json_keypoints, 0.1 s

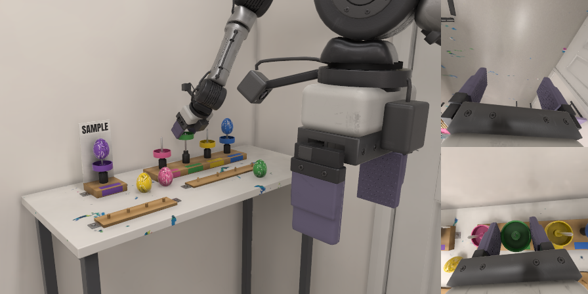R 222 -675 129, 25 -65 -72, -93 -36 0, 53. L 423 254 262, 1 0 -100, -96 -29 -1, 94. Base. Camera 665 493 396, -43 -87 -25, -90 44 0
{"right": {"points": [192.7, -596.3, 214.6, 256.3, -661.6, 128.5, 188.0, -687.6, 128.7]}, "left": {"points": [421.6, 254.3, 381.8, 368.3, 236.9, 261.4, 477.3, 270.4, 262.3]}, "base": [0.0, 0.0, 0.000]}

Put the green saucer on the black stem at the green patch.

{"right": {"points": [192.5, -596.1, 189.3, 254.0, -662.3, 103.2, 190.2, -686.6, 103.4]}, "left": {"points": [421.4, 254.5, 381.8, 368.1, 237.2, 261.4, 477.1, 270.7, 262.3]}, "base": [-0.1, 0.1, 0.000]}
